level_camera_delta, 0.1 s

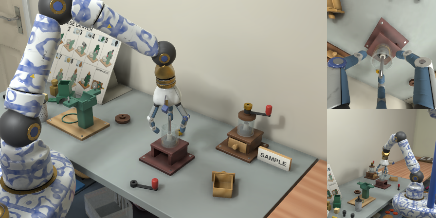R 19 718 1223, 8 100 6, -83 3 56, 76, tips 0 -46 146, 39 23 146, -40 23 146. Base. Camera 1708, 0 47 88, 100 0 0

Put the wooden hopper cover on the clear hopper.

R500463501500500500501t500499500i501500500m499500500
